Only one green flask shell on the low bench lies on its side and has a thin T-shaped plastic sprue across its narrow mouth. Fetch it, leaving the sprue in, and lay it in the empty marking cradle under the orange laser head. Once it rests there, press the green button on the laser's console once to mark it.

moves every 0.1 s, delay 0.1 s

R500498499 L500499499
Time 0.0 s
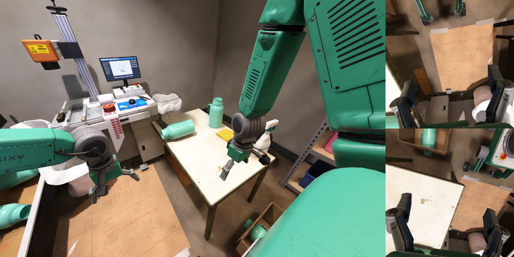C534 R542603333500600500419500441116e546465318 L434606314500600500420500440116e389517250 E464534

E510503
E535509
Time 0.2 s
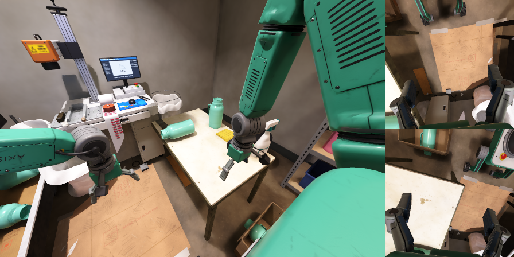C534 R542603333500600500419500441116e546465317 L434606314500600500420500441116e389517250 E464534

L500498498 E569518
E600526
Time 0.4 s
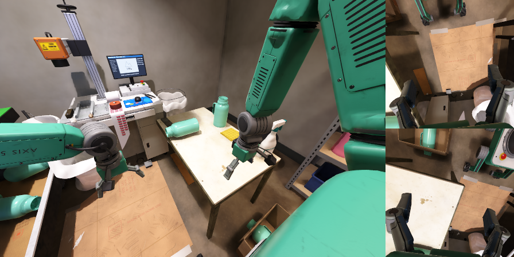C535 R549603330500600500415500447116e552465314 L440605318500600500416500446116e391517258 E468535

E619531
E619531
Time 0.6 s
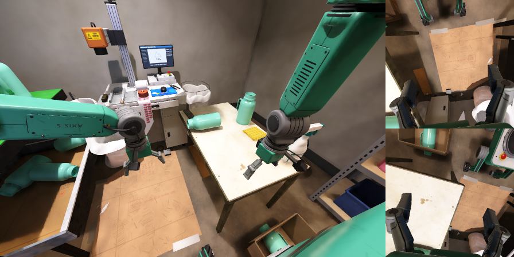C538 R569601318500600500406500466116e569464302 L460604330500600500406500465116e400516281 E480539

E601526
E568517
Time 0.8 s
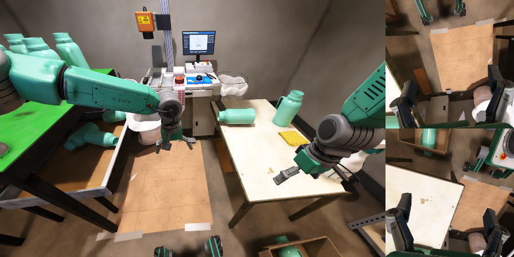C542 R589600299500600500400500491116e585462283 L487603337500600500400500490116e416514306 E495542

hold
hold
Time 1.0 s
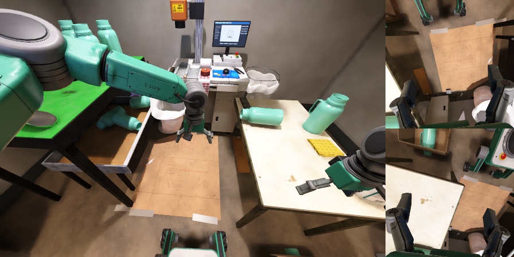C544 R599599285500600500400500506116e592462270 L503602339500600500400500505116e428514318 E503545

hold
hold
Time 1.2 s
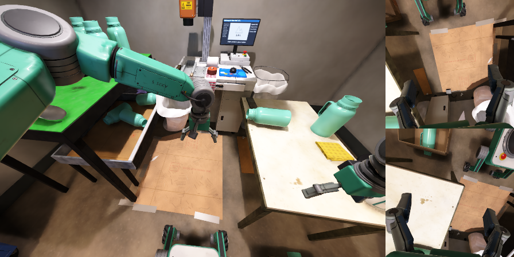C545 R600599283500600500400500508116e593461268 L506602339500600500400500508116e430514320 E505545

hold
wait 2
B503501498
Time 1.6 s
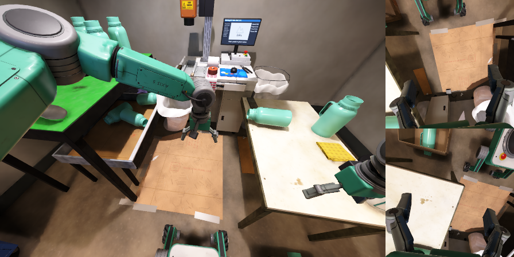C545 R600599282500600500400500509116e593461268 L506602339500600500400500508116e431514320 E505545

B508503493
B515506486
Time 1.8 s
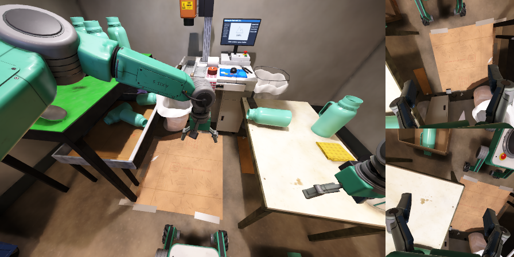C544 R600599282500600500400500509116e593462268 L506602339500600500400500508116e430514320 E505545

B523509480
B531511475
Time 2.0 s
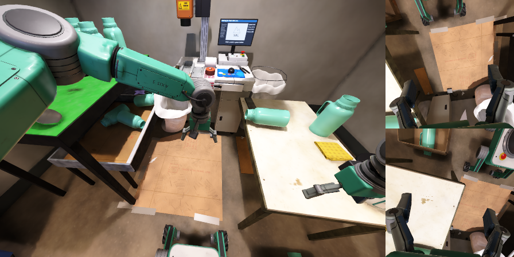C544 R600599283500600500400500509116e593462268 L506602339500600500400500508116e430514319 E505545

B537514469
B543516463
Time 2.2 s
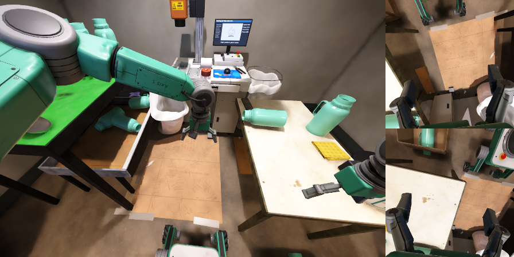C545 R600599283500600500400500509116e593461267 L506602339500600500400500508116e430514318 E505545

B549517458
B554518454
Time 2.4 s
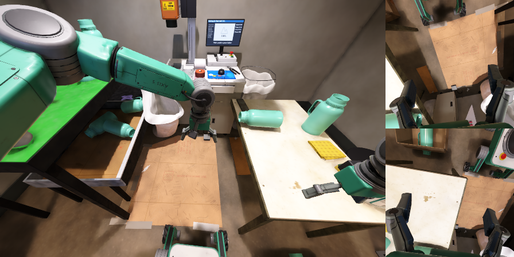C545 R600599283500600500400500509116e593461267 L506602339500600500400500508116e429514317 E505545

B559520450
B565521444
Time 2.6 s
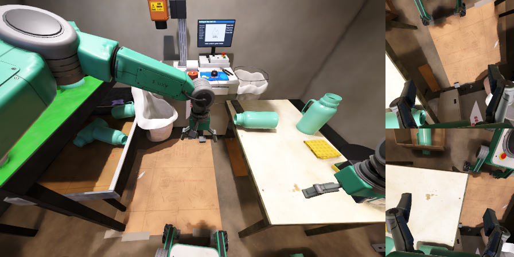C544 R599600283499600500400499509116e591462269 L505602340500600500400500508116e427514317 E505545

B566522444
B569524445
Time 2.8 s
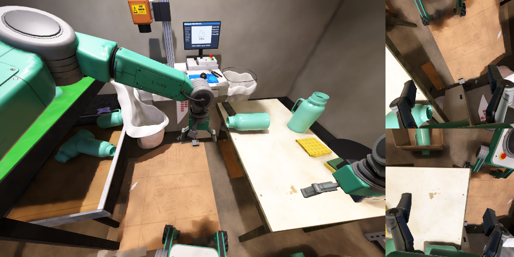C544 R599599284500600500400500509116e591462269 L505602340500600500400500508116e427515317 E505545

B571524443
B571523440
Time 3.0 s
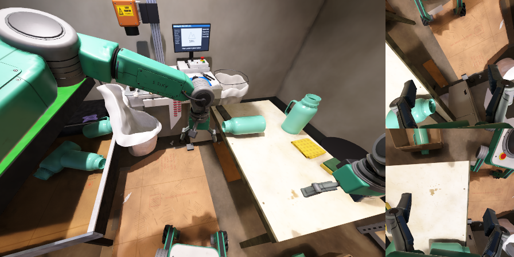C544 R600599285500600500400500509116e594463270 L506602341500600500400500508116e431515319 E505545

B571522439
B570523440
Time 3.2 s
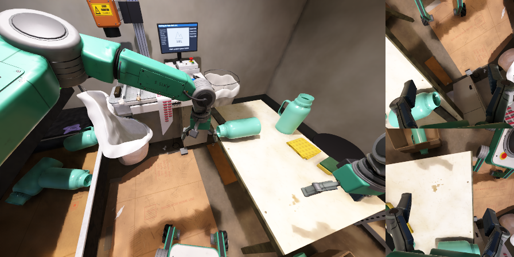C544 R601599285500600500400500509116e594463270 L507602341500600500400500508116e431516317 E505545

B568523441
B566523443
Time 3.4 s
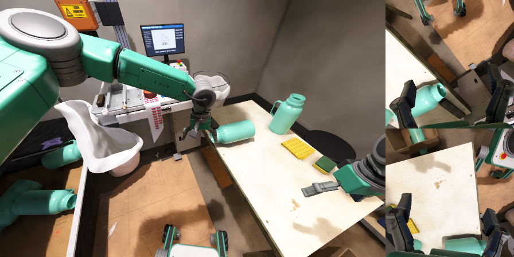C544 R600600284499600500400499509116e592463269 L506602340499600500400499508116e429515317 E505545

B563522446
B559521450
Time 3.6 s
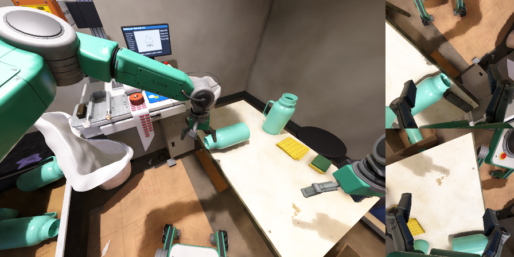C544 R599600283499600500400499509116e590462268 L505602340499600500400499508116e427515316 E505545

B555519454
B550517457
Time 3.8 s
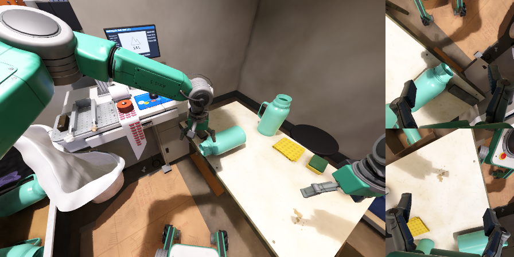C545 R598600283500600499400500509116e588461266 L504602339500600499400500508116e425514315 E505545

B544515462
B538513467
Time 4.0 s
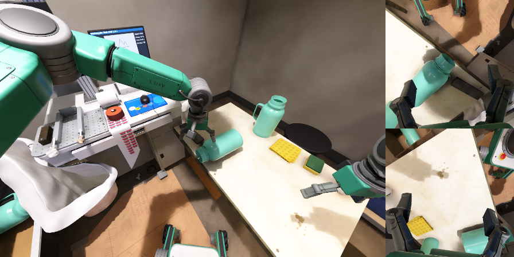C545 R597599282500600500400500509116e588461267 L504602339500600500400500508116e425514317 E505545

B532511473
B525509479
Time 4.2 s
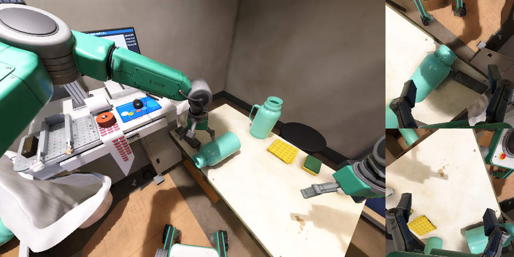C545 R597599282500600500400500509116e588461267 L504602339500600500400500508116e425514317 E505545

B517507485
B510504491
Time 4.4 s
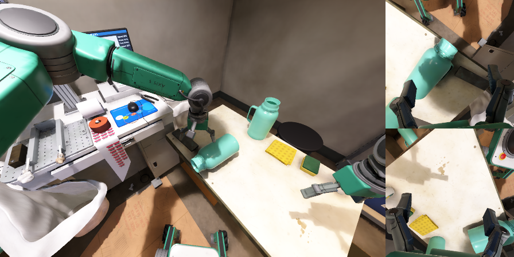C545 R597599282500600500400500509116e588461267 L504602339500600500400500508116e425514318 E505545

hold
hold
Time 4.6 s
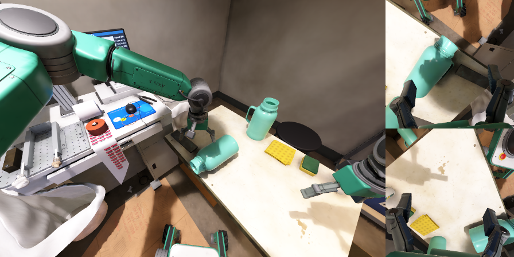C545 R597599282500600500400500509116e588461268 L504602339500600500400500508116e425514320 E505545

hold
hold
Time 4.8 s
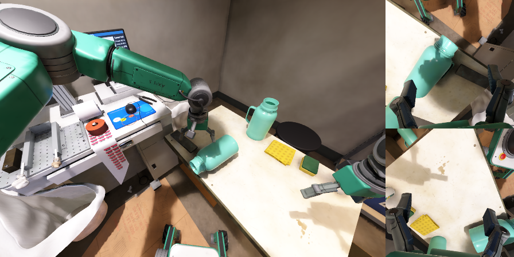C545 R597599282500600500400500509116e587461268 L503602339500600500400500508116e425514320 E505545

hold
R498500499 L499504498500504500500
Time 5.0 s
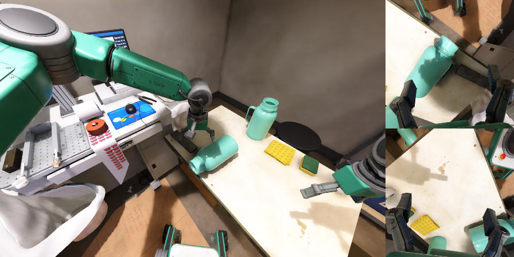C545 R597599282500600500400500509116e587461268 L503602339500600500400500508116e425514320 E505545

L500508497500508500500
L501512496500513500500
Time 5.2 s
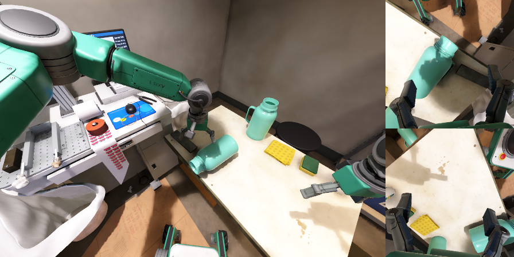C545 R597599282500600500400500509116e587461268 L503603338500600500401500512116e425514320 E505545

L501514497500516500500
L501515496500517499500
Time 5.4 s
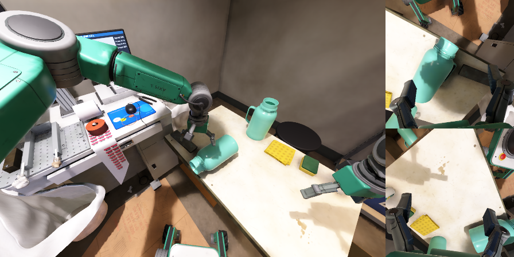C545 R597599282500600500400500509116e587461268 L504605338500600500402500522116e425516321 E505545

L501516496500517499500
L501515496501517500500
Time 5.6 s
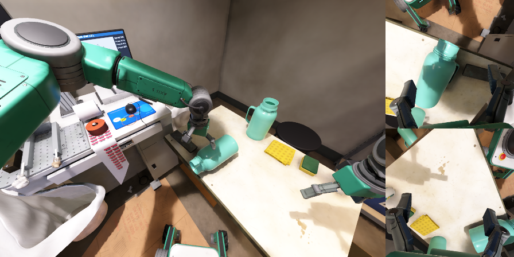C545 R597599282500600500400500509116e587461268 L504608337500600499406500534116e426518321 E505545

L501516496501517500500
L501516496500518500500
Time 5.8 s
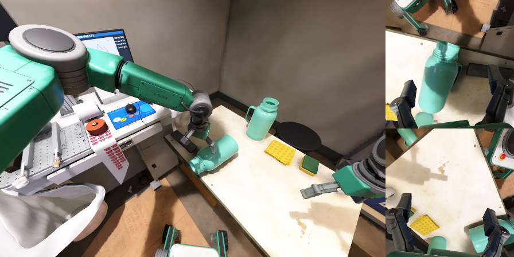C545 R597599282500600500400500509116e587461268 L505611337500600500411500545116e427521322 E505545

L501516496500518500500
L502515496500517500500
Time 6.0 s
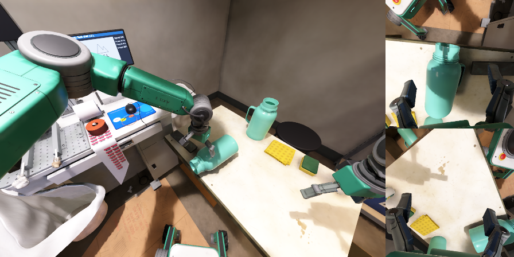C545 R597599282500600500400500509116e587461268 L505615336500600499418500557116e427523322 E505545

L502515496501517499500
L501515495500517499500
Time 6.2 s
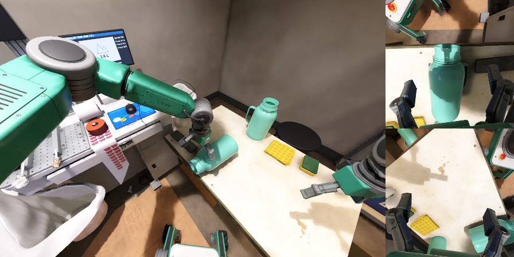C545 R597599282500600500400500509116e587461268 L506618335500600500425500566116e428525322 E505545

L500514496500515500500
L500511497500512500500
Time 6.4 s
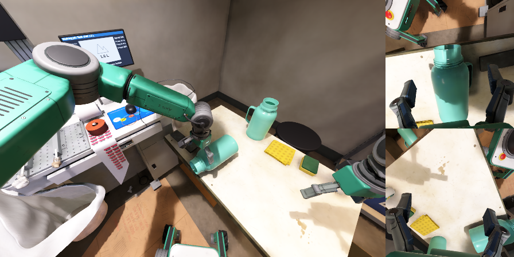C545 R597599282500600500400500509116e587461268 L506621335500600500434500575116e429527322 E505545

L500508498501508500500
L499504499501504500500
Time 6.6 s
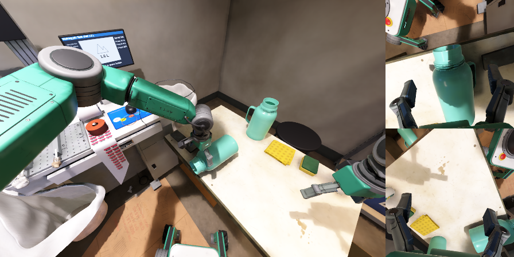C545 R597599282500600500400500509116e587461268 L507623334500600500440500580116e430529323 E505545

hold
hold
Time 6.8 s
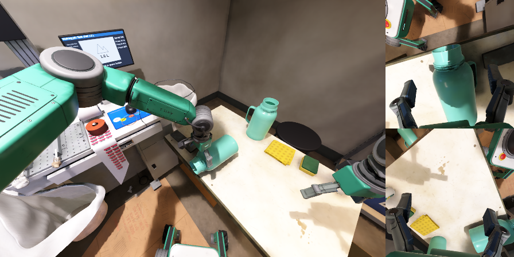C545 R597599282500600500400500509116e587461268 L507624334500600500442500581116e430530323 E505545

hold
hold
hold
L498501499
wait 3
L499511499
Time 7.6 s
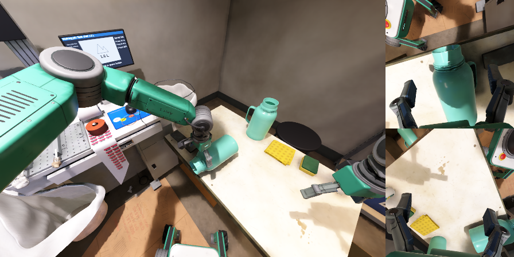C545 R597599282500600500400500509116e587461268 L506624334500600500442500581116e430530323 E505545

L500522499
L500533498
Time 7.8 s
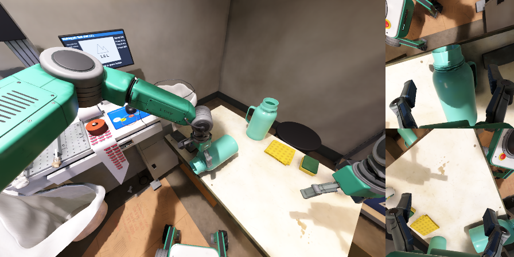C545 R597599282500600500400500509116e587461268 L506625334500600500442500581116e430530323 E505545

L500536499
L499534499
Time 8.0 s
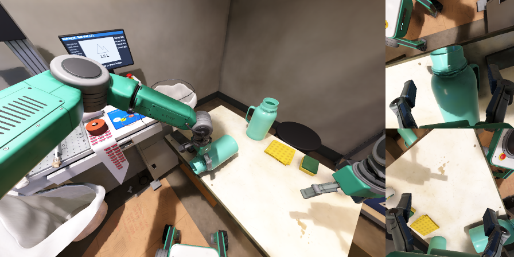C545 R597599282500600500400500509116e587461268 L507631334500600500442500581116e432534323 E505545

L499528499500500499500
L499522499
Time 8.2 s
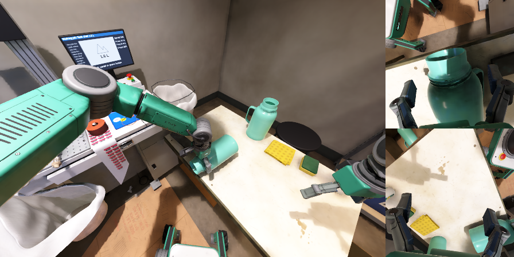C545 R597599282500600500400500509116e587461268 L507639334500600500442500581116e434539322 E505545

L499518499
L499510499
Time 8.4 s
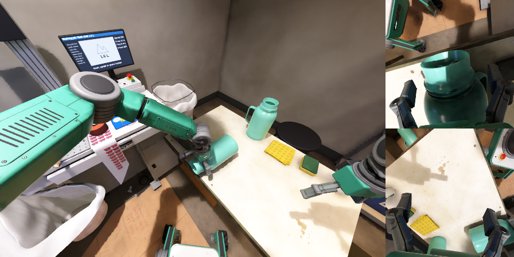C545 R597599282500600500400500509116e587461268 L507644334500600500442500581116e434543322 E505545

hold
hold
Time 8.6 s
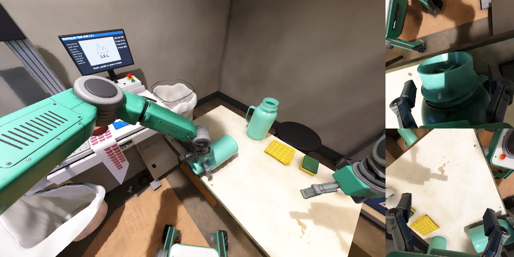C545 R597599282500600500400500509116e587461268 L507646334500600500442501581116e435545322 E505545

L499501499500500500460
L499501499500500500460
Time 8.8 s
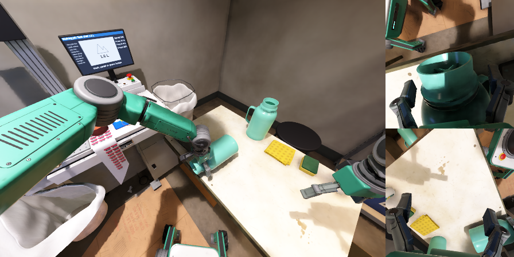C545 R597599282500600500400500509116e587461268 L507646334500600500442500581116e435545322 E505545

L499502499500500500460
hold
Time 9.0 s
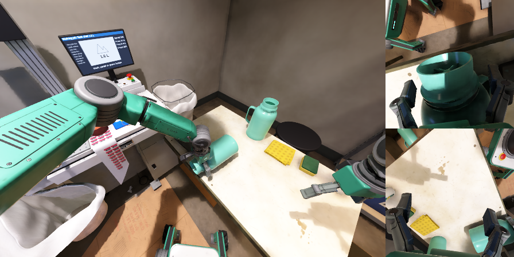C545 R597599282500600500400500509116e587461268 L507646334500600500442500581116e435545322 E505545

hold
L499500499500500500460
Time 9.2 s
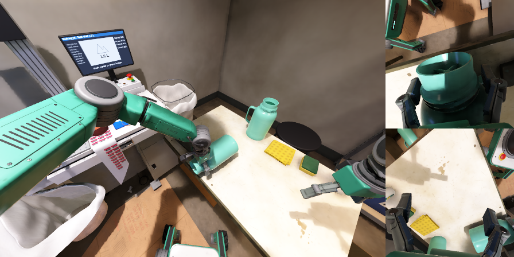C545 R597599282500600500400500509116e587461268 L507646334500600500442500581089e435545322 E505545

L499500500500500500490
L499500500500500500490
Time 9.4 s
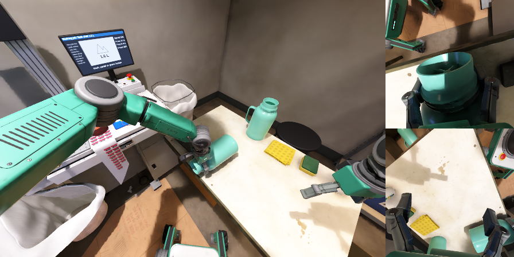C545 R597599282500600500400500509116e587461268 L507646334500600499442501581084e435545322 E505545

L499500499500500500490
hold
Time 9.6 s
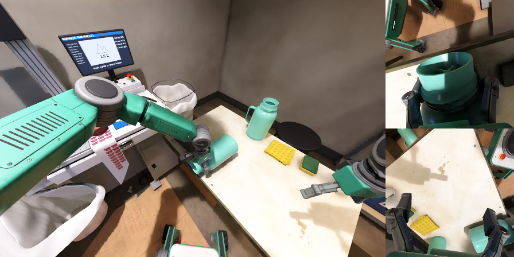C545 R597599282500600500400500509116e587461268 L507646334500600499442501581084e435545322 E505545

hold
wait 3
L498488500501501500500
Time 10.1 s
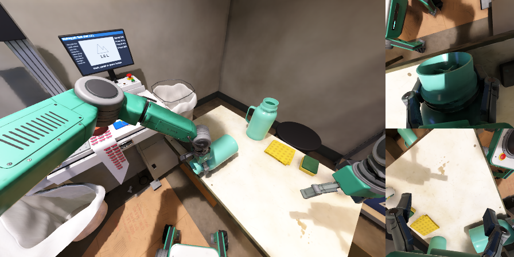C545 R597599282500600500400500509116e587461268 L507646334500600499442501581084e435545322 E505545

L498475500
L498460500
